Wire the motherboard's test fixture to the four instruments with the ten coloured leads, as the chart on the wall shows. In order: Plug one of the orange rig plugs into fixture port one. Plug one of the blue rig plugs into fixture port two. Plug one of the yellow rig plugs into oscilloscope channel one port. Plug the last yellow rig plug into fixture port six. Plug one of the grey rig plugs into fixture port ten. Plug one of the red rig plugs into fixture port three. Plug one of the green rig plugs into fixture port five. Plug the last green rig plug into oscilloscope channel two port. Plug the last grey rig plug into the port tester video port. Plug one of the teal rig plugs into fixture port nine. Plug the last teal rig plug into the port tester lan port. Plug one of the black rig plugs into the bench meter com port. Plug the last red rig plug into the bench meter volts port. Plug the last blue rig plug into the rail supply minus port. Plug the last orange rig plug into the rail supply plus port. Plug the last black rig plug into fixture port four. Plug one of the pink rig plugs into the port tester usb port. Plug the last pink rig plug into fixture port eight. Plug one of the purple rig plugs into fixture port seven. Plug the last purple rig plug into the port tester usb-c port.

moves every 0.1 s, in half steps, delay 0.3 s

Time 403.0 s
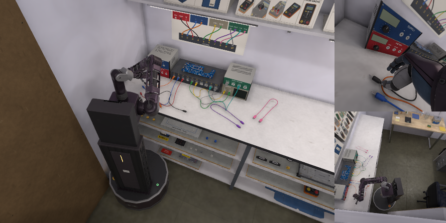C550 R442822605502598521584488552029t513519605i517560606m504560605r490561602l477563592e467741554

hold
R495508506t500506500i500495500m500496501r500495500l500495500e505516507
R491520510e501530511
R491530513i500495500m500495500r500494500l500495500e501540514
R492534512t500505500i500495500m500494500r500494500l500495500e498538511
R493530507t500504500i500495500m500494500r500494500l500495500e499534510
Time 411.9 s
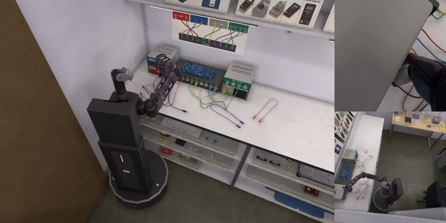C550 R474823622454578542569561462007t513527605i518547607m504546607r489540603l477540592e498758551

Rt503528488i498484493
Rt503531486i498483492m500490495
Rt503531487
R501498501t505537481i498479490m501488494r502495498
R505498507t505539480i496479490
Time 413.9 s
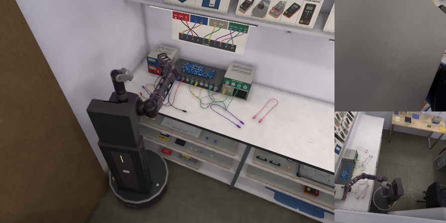C550 R476824625454579541569561462006t507528605i517546607m500546607r488540603l477540592e495761553

R508496510493490505500
R510498509499486501500
R512500508507486498500
R512502508512490495500
R509506508517498493500
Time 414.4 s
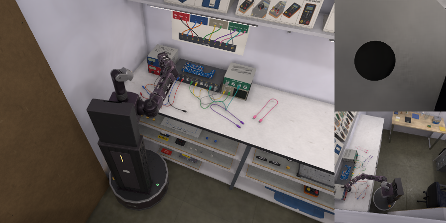C550 R476824625452579538568561459006t507528605i517546606m500546607r488540603l477540592e494762553

R506508508517506493500
R502506510510514495500
R499502510504518498500
R498500511496516502500
R499498510490512505500
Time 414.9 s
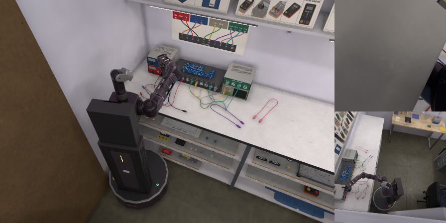C550 R477824625454577544572562468006t507527605i517545606m500546606r488540603l477540592e498761551

R502494510486504506500
R505494510486498506500
R505498507496494502500
R504500504508492497500
R504500504e511488494
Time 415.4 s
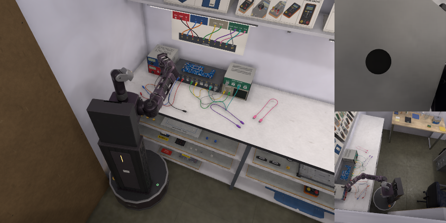C550 R477824626456578544567561458006t507527605i517545606m500546607r488540603l477540592e495762553

hold
hold
hold
R499500501t509540480
R497500497t508530487i499488495m503492495r501500499l499504500
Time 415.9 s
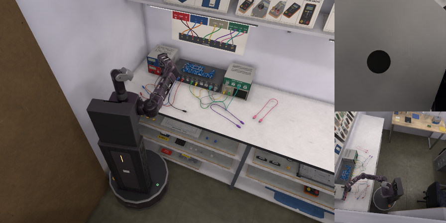C550 R477824626454578542569561462006t508527605i517545606m500546607r488540603l477540592e496761553

R497500495t505509497i500502499m503505499r500509500l498513501
R495498493t504492500i500513500m502513499r500520500l499523500
R495496490500500500500t504489500i501515499r500518499l501518500
R499492489t504489499i501514498m501511499r501512499l502510499
R501484487t501495499i500506499m501505500r502505499l502503499
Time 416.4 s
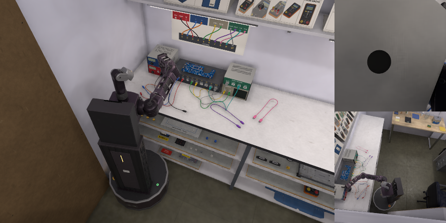C550 R477824626454578543569561462007t509527605i517546606m502547606r488543603l476544592e496761552

R499476483r501502500
R493470475t499501500
R484468464
R470464449497496497500
R457460434495490493500e510450477
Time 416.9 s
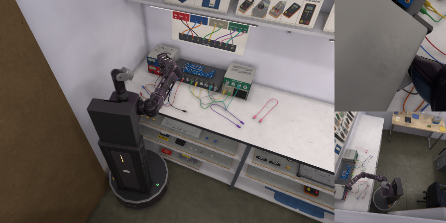C550 R477821623454578543569561462032t513517604i518561605m504561605r490561602l477562592e499758550

R439462421491474484500e486428480
R426466412487460472500e458414487
R416476408485446463500e435416495
R411486407486438455500e428438502
R413498411490436451500
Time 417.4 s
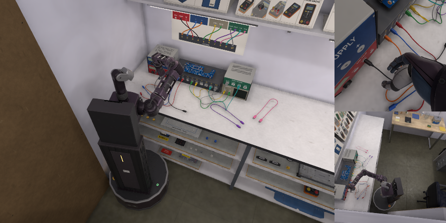C550 R467813608456583535577555468031t512518604i517561605m504561605r489561602l477563592e501747545

R415508415496434451500
R418520421503434452500
R422532425507434453500
R436544437511444461500e401508521
R449550452511456470500e415526523
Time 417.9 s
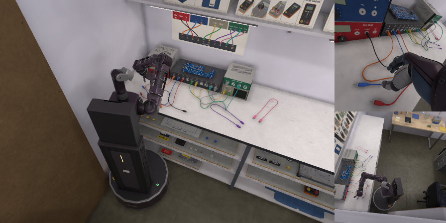C550 R447812586480597511597519513031t512518604i517561605m504561605r489561602l477563592e483732546

R469548472508476483500
R484540485
R494522495500498500500
R499508499
hold
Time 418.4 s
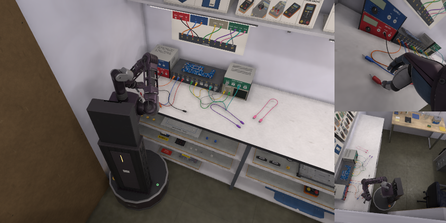C550 R435822575502599515587491548031t512518604i517561605m504561605r489561602l477563592e461734551

hold
hold
R496510504500502500500t500505500i500496500m500495500r500495500l499495500
R493520510
R494530513500502500500i500496500m500494500r500495500l500495500
R493532510500502500500t500504500i500496500m500494500r500495500l500495500
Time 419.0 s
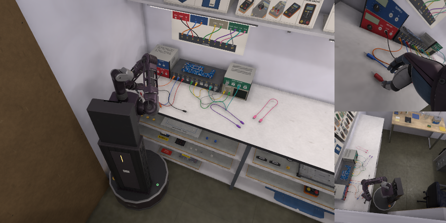C550 R435824574502599515587491548030t512518604i517561605m504561605r489561602l477562592e459736552

R496530507t500504500i500496500m500494500r500495500l500495500
R497524503i500496500m500494500r500495500l500495500
R497516500t500504500i500496500m500494500r500495500l500495500
R499508499t500504500i500496500m500494499r500495500l500495500
Rt500504500i500496500m500494499r500495500l500495500
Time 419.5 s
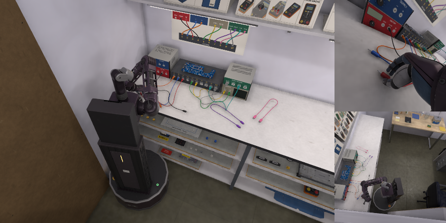C550 R434832577502599514588491547015t513525604i517554605m504551606r489553602l477554592e457742555

Rt500499500i500495500m500499499r500495500l500495500
Rt500505499i500498500m500498499r500496500
Rt501515495i500494498m500496498
Rt503524491i500490496m500493497
Rt503526489i499488495m500492496
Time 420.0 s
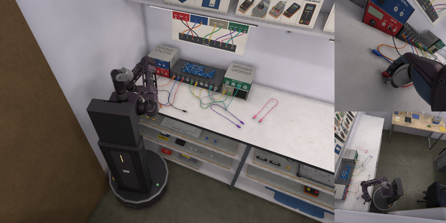C550 R434833577502599515588491547010t513527605i517550606m504547606r489545602l477546592e457743555

Ri499487494m500491496r500499500l500499500
hold
Rr500499500
hold
hold
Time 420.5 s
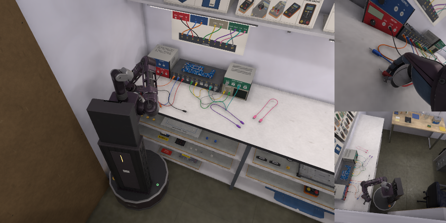C550 R434833577502599515588491547006t513529604i517550605m503547605r489543602l477545592e457743555

R501482499
R509462502499502501500
R525438514496512507500
R544430526492526515500e569450474
R570434542489546528500e583442461
R588448552488560540500t501523490m501490496e598460462
R597466560491568549500t503524489m501491496r500499500l500499500e619494469
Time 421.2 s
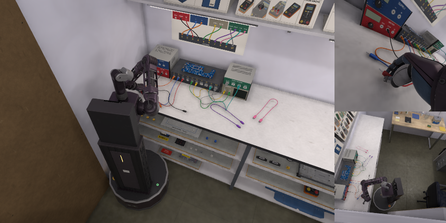C550 R435827578501599513589493544006t513530604i517550605m502547606r489542602l477544592e461739553

R601482561496570553500e623522476
R601502561503570551500e616542478
R597512560508568548500e608556479
R582526552512558540500
R565534545513546530500
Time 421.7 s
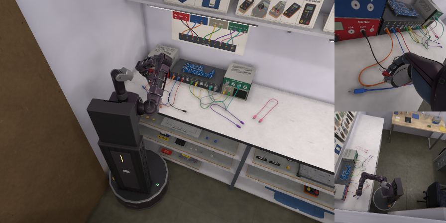C550 R453815589476597511597523503006t513530604i517550605m502547606r489542602l477544592e486733545

R542536535509528516500
R521532524
R508518512
hold
R499500499
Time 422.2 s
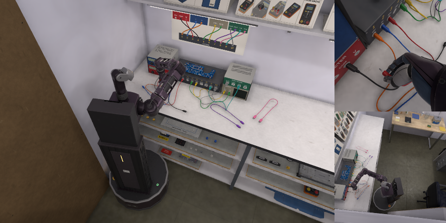C550 R474821603455582536573557462006t513530604i517550605m502547606r489542602l477543592e505746542

hold
hold
hold
R504496514
R510496531501500499500
R515496543
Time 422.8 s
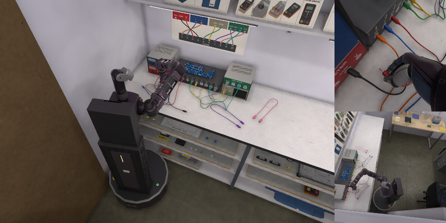C550 R475824605455581537573557462006t513530604i517550605m502547606r489542602l477543592e505748543

R517496547503498500500
R517496544
R515498537
R508498524
R505500515501502499500
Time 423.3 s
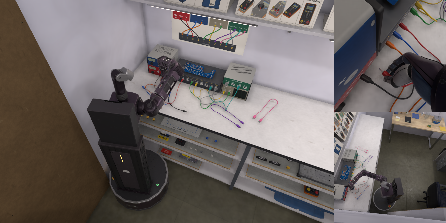C550 R479823614455581537573557463006t513530604i517550605m502547606r489542602l477543592e502751546

R503498508
R502498507
R502500504
R504502504
hold
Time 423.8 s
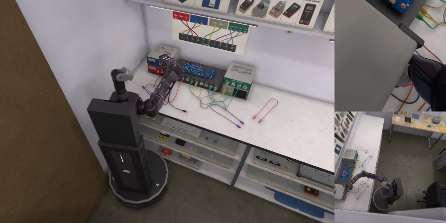C550 R481823619456581538573557463006t513530604i517550605m502547606r489542602l477543592e500754549

hold
R501500501
hold
hold
R504500504t504531484i499482493m502488495
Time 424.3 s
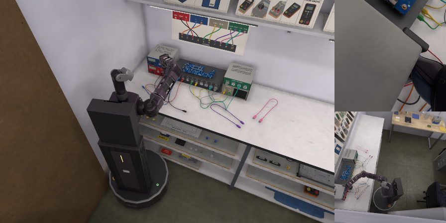C550 R482823620456581538573557463006t512530604i517550605m502547606r489542602l477543592e500755549

R506500508t505533482i499482492m502488494
R509502514i501481492
R511500515m500487493
R511500518
R510500519
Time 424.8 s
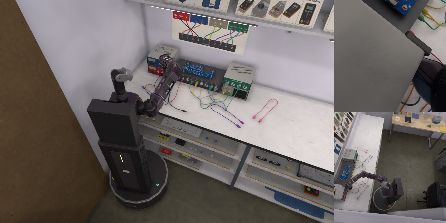C550 R482823620455581537573557463006t511530604i513549605m504548606r489542603l477543592e499756549

R510500519
R510500519
hold
hold
hold
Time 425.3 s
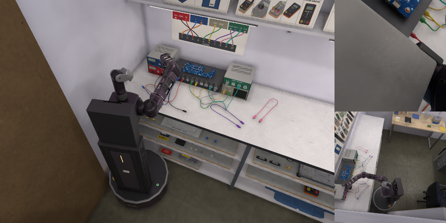C550 R484824621455581537573557463006t507530603i513550605m500548606r489544603l477543592e498758550

R503502511504508498500e496490499
R500502506503514500500
R502500507496508502500
R506496511490498505500
R509496511493490505500
R512498511499486501500
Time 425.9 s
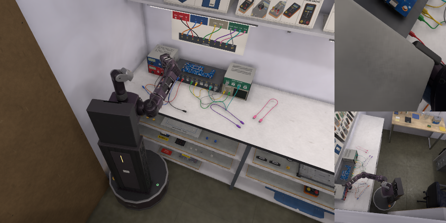C550 R483824621457581539571557459006t507531603i513549605m500549606r489544603l477543592e498756550

R513500509508486497500
R513502509514490494500
R512506508515498492500
R508508510515506492500
R503506511511514497500e507498495
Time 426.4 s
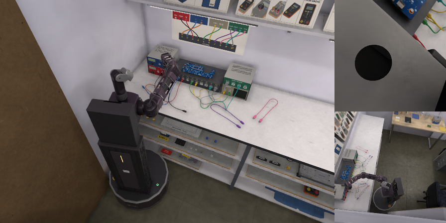C550 R484824621453582533574557465006t507530603i513549605m500549606r489544603l477543592e497758551

R501502514506516500500e500508503
R499498516496516502500e489514509
R501496514490512505500
R502494513486504506500
R503494508489496506500
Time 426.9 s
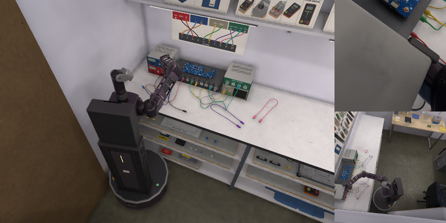C550 R484824622458580542574557464006t506530603i513549605m500549606r489544603l477543592e500757549

R504496504499492501500
R506498503508492497500
hold
R503498503504498498500
hold
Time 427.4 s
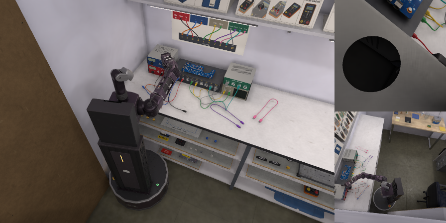C550 R484824623455582536572557460006t507530603i513549605m500549607r489545604l477543592e497760551

hold
R500500500t509533483m504487494r501496499l500499500
R497500497t508524490i503487495m503491496r500501499l499504501
R497498495t506504498i504501499m501502498r500506499l499512501
R495498493t505489501i504511500m500507498r500515499l500518500
R497496492t504487501i501512500m500512499r501513499
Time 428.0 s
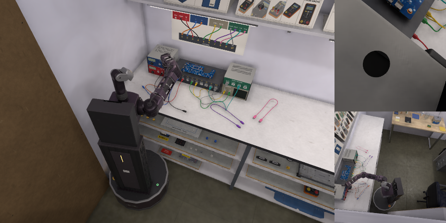C550 R484824623455581538573557463006t507530603i513549605m501549607r489544604l477543592e499759550

R498492490t503486501i501511501m501511500r501508499l501507499
R499482489t501494500i500504500m501506500r500505500l500504499
R499474483t500499500r500503500
R491468474i500499500m500499500
R480466463499498499500
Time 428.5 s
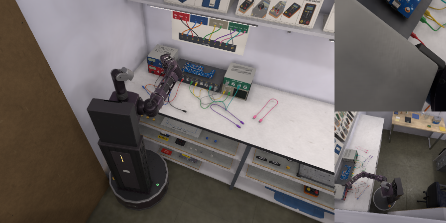C550 R484824621456581538573557463029t513519605i517560605m503560605r490558602l477561592e500757549

R460460448497490495500e507452477
R440456438495480488500
R411458434490458472500e461434495
R392468435488438460500e421426510
R385484445490428448500e402440519
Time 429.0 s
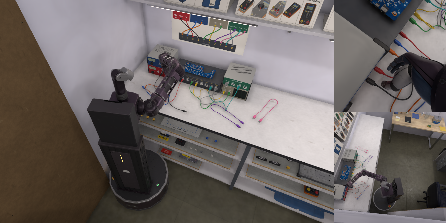C550 R481816614456582536575556465031t513518605i517561605m503561605r490561602l476563591e504750545

R388500454496424445500e398462524
R395514462504424447500
R400528467510424450500
R415542472515434457500
R434550478517446467500e425520521
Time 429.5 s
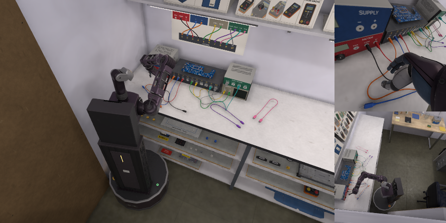C550 R459811600472595515596529498031t513518605i517561605m503560605r490561602l476563591e486736547

R460552485512468481500e463538523
R481544494e493546523
R494526497e505532515
hold
hold
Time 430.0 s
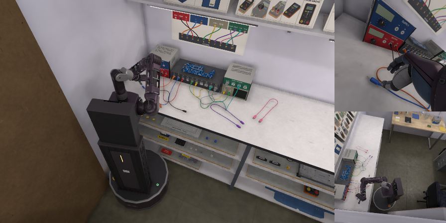C550 R439821594502599517584490553031t513518605i517561605m503560605r490561602l476563591e466738553

R499500499500498500500
hold
R499500499500500500500
R496498502t500505500i500495500m500495500r500495500l500494500
R492498509
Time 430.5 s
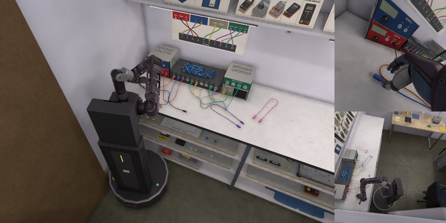C550 R439824594502598517584489553031t513518605i517561605m503560605r490561602l476563591e467742555

R487500518t500505500i500495500m500495500r500495500l500494500e496516507
R480504525t500503499m500499499r500497500
R478510531t501513496i500493498m500497499
R476520532t500504499i500497499m500499500
R480526525500498500500t500511497i500494498m500496499e485536514
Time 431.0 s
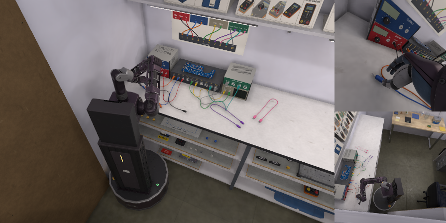C550 R438824595502599517584489553021t513522605i517556605m503556605r490556602l476557591e466743555

R488530516t499494502i500503501m500501501e492536512
R493528507t500502500i500499500m500499500e498530509
R496524502t499493502i500504501m500501501
R498514496i500502501
R503506494m500501500
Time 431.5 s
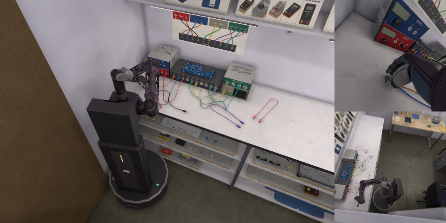C550 R433829602502599516584490554007t513532602i517550604m503553604r490555602l476556591e463751558

R507502490
R509502484t499497501
R512502481
R512502478t498496501
R513502479
